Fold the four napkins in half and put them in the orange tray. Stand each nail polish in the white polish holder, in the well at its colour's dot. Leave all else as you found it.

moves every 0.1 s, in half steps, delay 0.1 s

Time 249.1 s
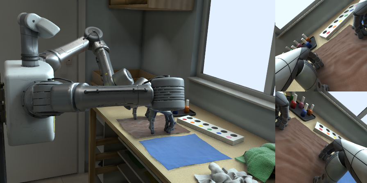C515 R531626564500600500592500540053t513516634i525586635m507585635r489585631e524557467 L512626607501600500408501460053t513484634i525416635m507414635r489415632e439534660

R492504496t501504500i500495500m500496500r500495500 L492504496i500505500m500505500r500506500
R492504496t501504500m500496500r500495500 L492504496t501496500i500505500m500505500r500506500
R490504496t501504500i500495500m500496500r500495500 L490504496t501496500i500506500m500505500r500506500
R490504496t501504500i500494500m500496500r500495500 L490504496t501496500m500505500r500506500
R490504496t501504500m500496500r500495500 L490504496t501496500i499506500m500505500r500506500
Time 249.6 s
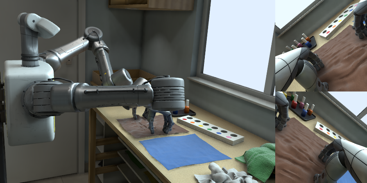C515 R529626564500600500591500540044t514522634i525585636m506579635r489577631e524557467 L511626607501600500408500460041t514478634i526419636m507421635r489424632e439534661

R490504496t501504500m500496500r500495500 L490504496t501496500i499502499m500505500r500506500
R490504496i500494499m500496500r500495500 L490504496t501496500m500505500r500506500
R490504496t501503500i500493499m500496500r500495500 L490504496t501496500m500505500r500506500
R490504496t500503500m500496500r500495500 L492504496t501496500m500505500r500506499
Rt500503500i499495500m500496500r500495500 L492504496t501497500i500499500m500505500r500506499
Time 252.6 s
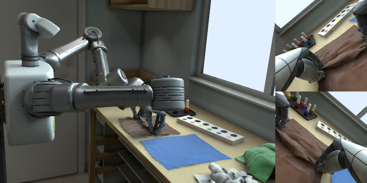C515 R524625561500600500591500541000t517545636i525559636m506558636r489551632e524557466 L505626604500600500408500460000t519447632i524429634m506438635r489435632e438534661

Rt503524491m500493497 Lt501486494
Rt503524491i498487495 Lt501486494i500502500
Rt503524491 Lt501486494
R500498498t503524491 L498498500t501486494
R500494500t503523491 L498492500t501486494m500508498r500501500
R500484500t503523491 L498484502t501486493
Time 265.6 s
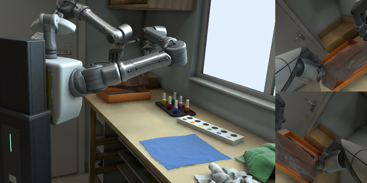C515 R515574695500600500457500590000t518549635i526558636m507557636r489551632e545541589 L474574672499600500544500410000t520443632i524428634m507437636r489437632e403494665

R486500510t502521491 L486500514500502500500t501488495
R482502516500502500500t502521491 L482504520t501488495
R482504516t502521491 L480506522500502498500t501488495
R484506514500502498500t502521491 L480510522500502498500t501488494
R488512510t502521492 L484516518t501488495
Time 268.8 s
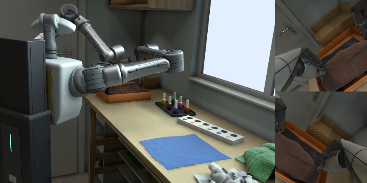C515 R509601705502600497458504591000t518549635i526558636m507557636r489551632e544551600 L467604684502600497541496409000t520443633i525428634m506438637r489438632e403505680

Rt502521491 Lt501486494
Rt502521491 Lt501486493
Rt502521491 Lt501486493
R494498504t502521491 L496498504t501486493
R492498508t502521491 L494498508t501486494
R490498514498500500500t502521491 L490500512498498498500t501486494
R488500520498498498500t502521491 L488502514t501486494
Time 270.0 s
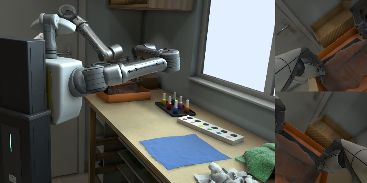C515 R505602713503600494457507590000t518549635i526558636m507557636r489551632e540552610 L464605691504600494543493410000t520443633i525428634m506438637r489438632e398506685

R486510522498500498500t502521491 L488508518498498500500t501486493
R486514522498498498500t502521491 L488510518496500500500t501486494
R488516520498498498500t502521491 L488512518496500498500t501486494
R490516516t502521491 L490512516t501486494
R490512512498500500500t502521491 L492510510500498498500t501486494
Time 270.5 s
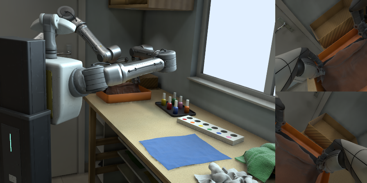C515 R503606718504600492456510589000t518549635i526558636m507557636r489551632e537554615 L462608695504600491544490411000t520443633i525428634m506438637r489438632e396508688

R492508508t502521491 L494506506t501486494
R494506506t502521491 L494504504t501486494
R496504504500500498500t502521491 L494502504498500500500t501486493
Rt502521491 Lt501486493
Rt502521491 Lt501486493
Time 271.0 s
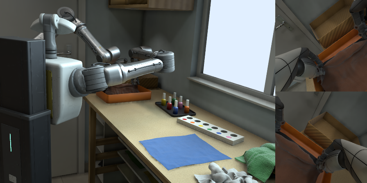C515 R501608720505599491456511589000t518549635i526558636m507557636r489551632e536555618 L461609697505599490544489411000t520443633i525428634m506438637r489438632e395509690

Rt502521491 L498498498t501486494
Rt502521491 Lt501486494
Rt502521491 Lt501486494
Rt502521491 Lt501486494
Rt502521491 L498500500t501486494
R496502502t502521491 L496502504t501486494
R496508504t502521491 L494506510t501486493
R494512508500502500500t502521491 L492508514500502500500t501486493
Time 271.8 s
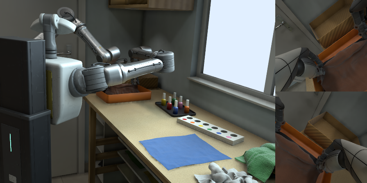C515 R501609721505599491456511589000t518549635i526558636m507557636r489551632e535555619 L461610697505599490544489411000t520443633i525428634m506438637r489438632e395510690

R494514508t502521491e492502512 L490512516500504500500t501486493
R494518510500502500500t502521491e492508512 L490514518t501486494
R494520510502502500500t502521491e494514512 L490516516502502500500t501486494
R494522508502504500500t502521491 L490518516504502500500t501486494
R496520506504504502500t502521491 L492520514504504500500t501486494
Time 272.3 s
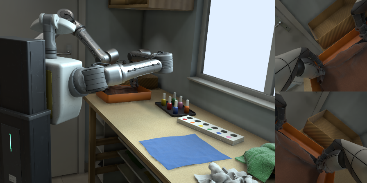C515 R500614723504599491458510590000t518549635i526558636m507557636r489551632e534557621 L459614702504600491542490410000t520443633i525428634m506438637r489438632e393512694

R496518504504502502500t502521491 L494518510504502500500t501486494
R498514504t502521491 L494514506t501486494
R496510502504500500500t502521491 L496508504502500502500t501486493
R496506500t502521491 L496504502t501486493
Rt502521491 L498502500502502500500t501486493
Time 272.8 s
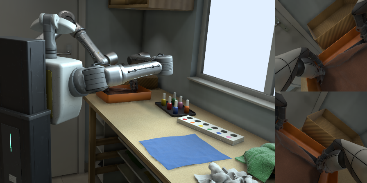C515 R500618725503600494459507591000t518549635i526558636m507557636r489551632e535560621 L458618704503600493541492409000t520443633i525428634m506438637r489438632e394514695

R498498500500500500500t502521491 Lt501486494
R498498500t502521491 Lt501486494
Rt502521491 Lt501486494
Rt502517493i497489495m499495497r500502500 Lt500490495i499505499m501509496
Rt500503498i498499498m500503499r500509501 Lt498505500i499503500m501501497r500496500
Rt497486499i499510499m500512499r500515501 Lt496521502i500501501m501493498r500492500
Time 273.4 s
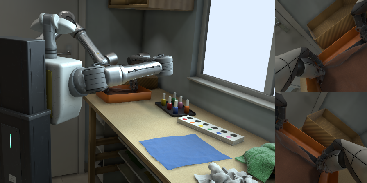C515 R500618725503600494459507591000t518549635i526559636m506557636r489552631e535560621 L458618704503600494540493409000t520443633i525428634m506438637r489438632e394515695

R498498498t497481500i499512499m500511500r500517500 Lt496525502i500500501m500490499r500491500
Rt497479499i499512499m500513500 Lt495528502i501499501m500489500
Rt498489500i500506500m500506500r500507499 Lt498513500m500495500
Rt499496500m500503500 Lt499505500
Rt500500501 Lt500499500m500501500
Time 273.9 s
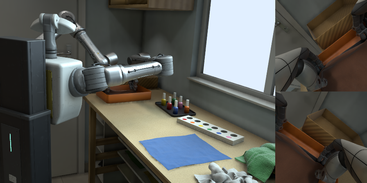C515 R500618725503600494459507591026t515529634i524572635m506572635r489571632e535560621 L458618704503600494540493409027t515471634i525428636m506427635r489428632e394515695

hold
Rt500501500
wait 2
R496494502 L496494500
R494490508 L496488502
R490484512 L496480504
R490480514 L496476506
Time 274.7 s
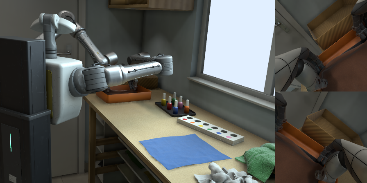C515 R500617726503600494459507591026t515530634i525572635m506572635r489572631e534560622 L458617705503600494540493409026t515470634i525428636m506428635r489428632e393514694

R490472512 L494472506
R492468508 L494470504e490486492
R494464504 L496468502
R496462502 L498466500
R498462500 L498466500
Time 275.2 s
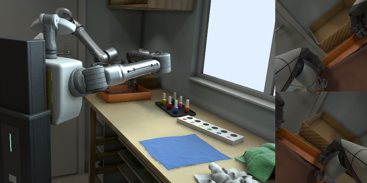C515 R498611728503600494459507591026t515530634i525572635m506572635r489572631e532557624 L457610706503600494540493409026t515470634i525428636m506428635r489428632e390510693

R498464498 L498468500
R500464496e494480504 L498466498
R500462496 L498466496
R502464494 L498464496
R502464492 L500466496
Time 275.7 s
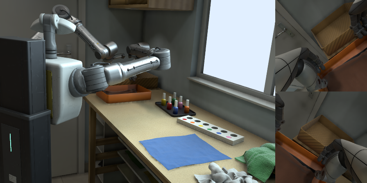C515 R498601728503600494459507591026t515530634i525572635m506572635r489572631e531552624 L457601706503600494540493409026t515470634i525428636m506428635r489428632e387505691

R502464490 L502464496
R502466488 L502464494
R504470488 L500468494
R504474488 L500474494
R502480490 L500480496
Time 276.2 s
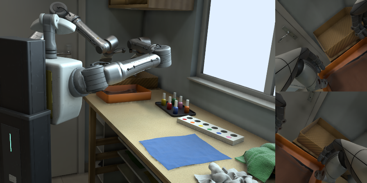C515 R499593726503600494459507591026t515530634i525572635m506572635r489572631e532548622 L458593705503600494540493409026t515470634i525428636m506428635r489428632e385502689

R500484492 L500486496
L498492498
L498496498
hold
hold
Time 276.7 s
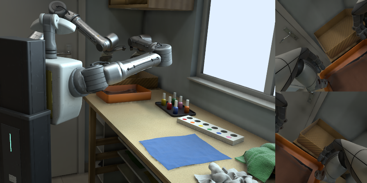C515 R500591725503600494459507591026t515530634i525572635m506572635r489572631e532547621 L458590704503600494540493409026t515470634i525428636m506428635r489428632e385502688

B499498498
R498498498 B496493494
B491486487
B485478479
B479470472
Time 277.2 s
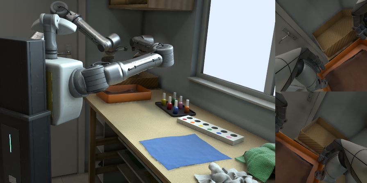C515 R505591719503600493462508592026t515530634i525572635m506572635r489572631e534547616 L463591700503600493538492408026t515470634i525428636m506428635r489428632e388502685

B475463465
B471457459
B467452454
B463448450
B461445447
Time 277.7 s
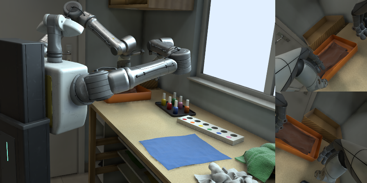C515 R534591678502600493475507596026t515530634i525572635m506572635r489572631e548547576 L490591665502600493525493403026t515470634i525428636m506428635r489428632e412501664

B459442444
B458440442
B457440441
B457440442
B458442444
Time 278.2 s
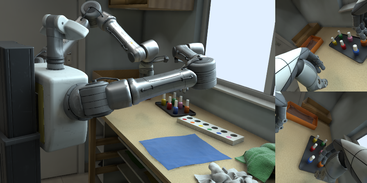C515 R566591613500600493495507600026t515530634i525572635m506572635r489572631e558547511 L519591609500600493505493400026t515470634i525428636m506428635r489428632e442501625

B461444446
B464448449
B467452454
B470457460
B475463465
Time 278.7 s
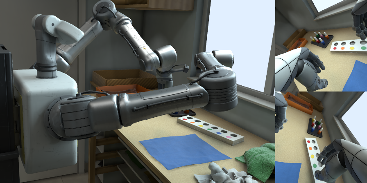C515 R582591550499600493513507599026t515530634i525572635m506572635r489572631e556547450 L536591555499600493487493401026t515470634i525428636m506428635r489428632e463502583

B480470471
B485478478
B490485486
B495493493
hold
